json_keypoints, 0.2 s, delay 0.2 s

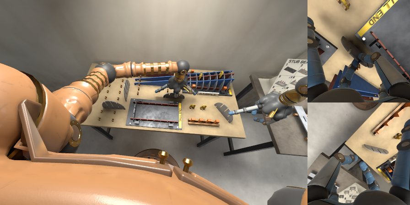R 518 -451 215, 0 0 -100, 97 23 0, 14, tips 0 -17 179, 146 0 158, 0 17 179, -143 0 160. L 631 14 63, 1 0 -100, -98 -21 -1, 0, tips 0 12 179, 145 0 158, 0 -8 178, -142 0 162. Base. Head 17 62. Camera 99 16 867, 45 14 -88, 29 -96 0
{"right": {"points": [517.5, -451.4, 335.4, 500.9, -455.1, 215.4, 534.2, -447.0, 215.4], "thumb": [0.0, -17.2, 178.7], "index": [146.0, -0.1, 157.7], "middle": [-0.2, 16.7, 178.8], "ring": [-142.9, -0.1, 160.4]}, "left": {"points": [629.9, 13.4, 182.7, 620.7, 11.4, 62.6, 640.5, 15.7, 62.7], "thumb": [0.0, 11.7, 178.5], "index": [145.0, 0.1, 158.2], "middle": [-0.1, -8.2, 178.1], "ring": [-141.6, 0.1, 161.5]}, "base": [0.0, 0.0, 0.000], "head": [0.297, 1.075]}

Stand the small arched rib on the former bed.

{"right": {"points": [517.5, -451.4, 335.4, 500.5, -455.3, 215.4, 534.6, -447.1, 215.4], "thumb": [0.0, -17.9, 179.0], "index": [145.3, -0.1, 158.4], "middle": [-0.2, 17.3, 179.3], "ring": [-146.9, 0.0, 156.4]}, "left": {"points": [629.6, 13.0, 192.2, 620.6, 11.0, 72.1, 640.2, 15.3, 72.3], "thumb": [0.0, -16.6, 158.9], "index": [132.0, 0.1, 168.4], "middle": [-0.1, 29.7, 146.2], "ring": [-131.3, 0.1, 168.8]}, "head": [0.296, 1.075]}
